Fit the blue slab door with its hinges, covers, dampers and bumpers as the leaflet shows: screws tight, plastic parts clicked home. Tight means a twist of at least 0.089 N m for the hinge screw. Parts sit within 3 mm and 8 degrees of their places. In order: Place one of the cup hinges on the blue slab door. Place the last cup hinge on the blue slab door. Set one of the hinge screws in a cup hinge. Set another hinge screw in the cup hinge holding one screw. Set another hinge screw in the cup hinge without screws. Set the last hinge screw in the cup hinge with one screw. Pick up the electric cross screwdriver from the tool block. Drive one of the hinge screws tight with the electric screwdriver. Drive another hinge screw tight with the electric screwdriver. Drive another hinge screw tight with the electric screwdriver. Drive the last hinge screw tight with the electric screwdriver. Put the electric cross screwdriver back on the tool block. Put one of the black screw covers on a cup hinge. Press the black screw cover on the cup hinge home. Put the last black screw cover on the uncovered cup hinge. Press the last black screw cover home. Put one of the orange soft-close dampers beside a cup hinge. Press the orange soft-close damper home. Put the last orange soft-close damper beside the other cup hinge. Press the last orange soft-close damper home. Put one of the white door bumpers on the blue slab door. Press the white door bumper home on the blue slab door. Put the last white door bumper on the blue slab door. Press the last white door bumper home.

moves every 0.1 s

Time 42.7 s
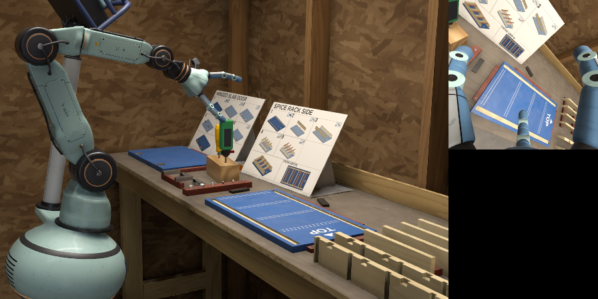C511 R497557732574555539557478421142t500418647i571541647m429541647e373513668

Rt500501500i499500500m501500500
R504496502503504506500t500512500i490494500m510494500
R510490506508510516500
R514487509510515521500t500510499i491495499m509495499
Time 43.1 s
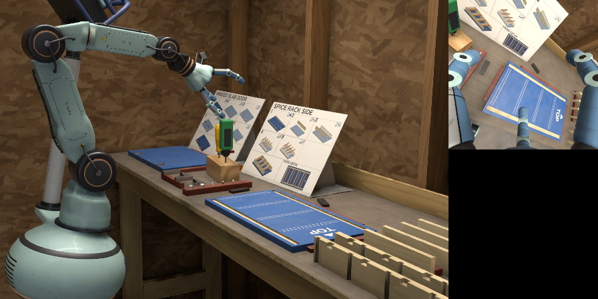C511 R499554734569563536551493414126t500429647i561535647m439535647e377511670

R513487508510517522500t500507499i491495499m509495499
R511486507510518522500t500506500i490495500m510495500
R509486506509519521500t500506500i490494500m510494500
R508487505507520520500t500506500i489494500m511494500
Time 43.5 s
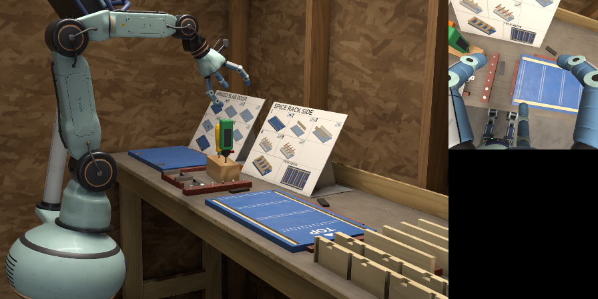C511 R503548736554579528522518404104t500437647i550529647m450529647e391507677

R506487503506520520500t500507500i490494500m510494500
R504491502504515514500t500508500i490494500m510494500
R501496501502507506500t500508500i490494500m510494500
R499499500t500509500i490494500m510494500
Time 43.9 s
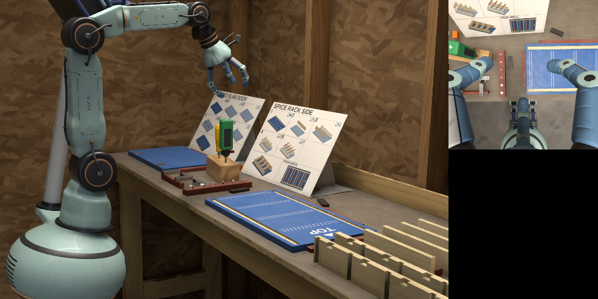C511 R504545737544587523501525403079t500446646i538522647m462522647e400506682

R499499500500500500500t500509500i490494500m510494500
R500500500t500511500i490494500m510494500
Rt500512500i496497500m504497500
Rt500512500i496497500m504497500
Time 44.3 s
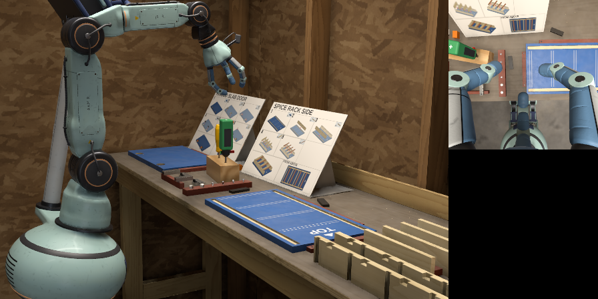C511 R504545737544587523501525403056t500460647i529517647m471517647e400506682

R500500500t500512500i497498500m503498500
Rt500509497i486492495m514492495 B500502500
Rt500504500i498499500m502499500 B501506500
Rt500511497i486492495m514492495 B501511500
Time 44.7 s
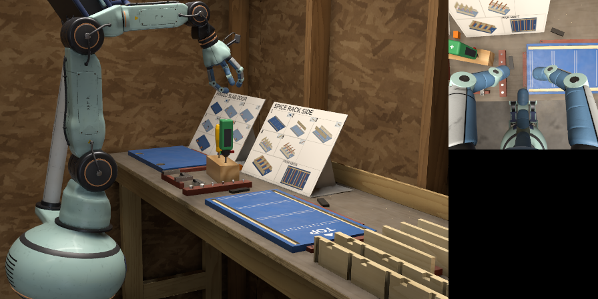C511 R504545738544587523502525403037t500470645i522512645m478512645e400506683

Rt500522492i476487487m524487487 B501516500
Rt500498501i505503502m495503502 B502520500
B502523500
B502526500
